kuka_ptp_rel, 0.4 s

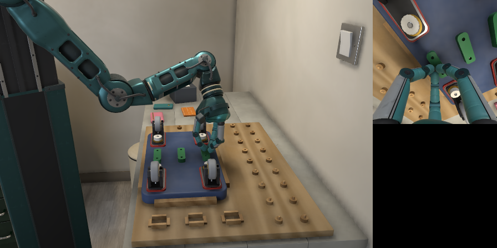R joints -74 30 80 -38 -101 -115, 263 416 878, -5 -9 -99, -100 5 5, 6, tips 0 -11 152, 10 6 152, -10 6 153. Torso joints 705. Base. Camera 922 -137 1323, -75 53 -40, 59 81 -1

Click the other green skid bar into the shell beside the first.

PTP_REL {A1 -0.58, A2 -2.70, A3 4.53, A4 -0.92, A5 0.31, A6 0.58}
GRIP(4.0)
SET_thumb({thumb_x 0.0, thumb_y -1.7, thumb_z 1.5})
SET_index({index_x 2.8, index_y 1.7, index_z 2.6})
SET_middle({middle_x -3.2, middle_y 1.9, middle_z 2.6})
